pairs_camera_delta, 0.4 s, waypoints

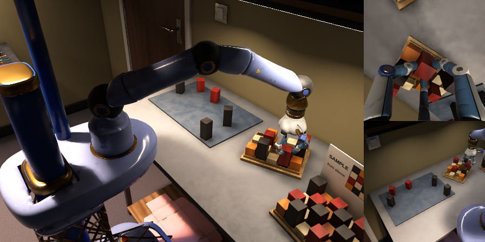R 379 100 1107, 3 82 57, -88 -25 40, 37, tips 0 -24 145, 24 13 146, -24 13 146. Base. Camera 817, -2 -82 -57

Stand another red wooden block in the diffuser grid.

position x=+1 y=+8 z=+6 rotation rx=+0.0 ry=+0.1 rz=-0.1 grip=-15 thumb thumb_x=+0 thumb_y=+5 thumb_z=-2 index index_x=-16 index_y=-5 index_z=-6 middle middle_x=+17 middle_y=-4 middle_z=-6 | base forward=+0 left=+0 turn_left=+0.0
